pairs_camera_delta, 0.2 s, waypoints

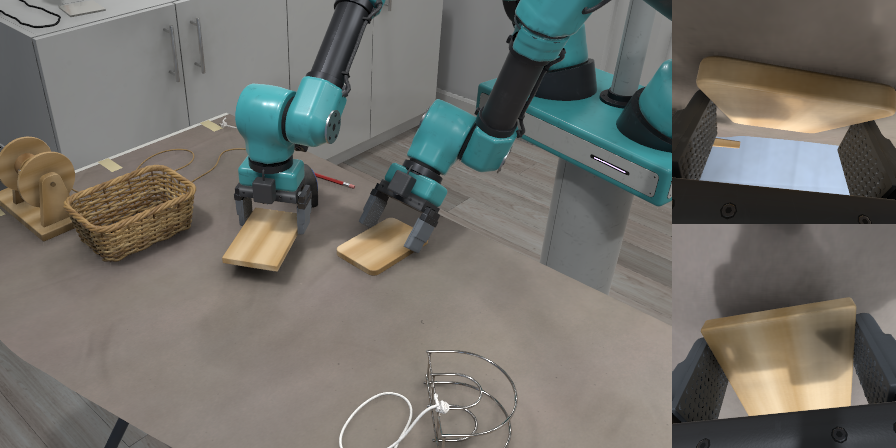R -101 -9 1224, 1 83 55, 97 13 -21, 89. L 91 12 1225, -46 88 3, 70 39 -60, 89. Camera 709, 0 -83 -55

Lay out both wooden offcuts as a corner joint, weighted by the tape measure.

R: position x=+4 y=+6 z=-9 rotation rx=-0.1 ry=-7.4 rz=-4.9 grip=-13 | L: position x=+0 y=+0 z=+0 grip=-13
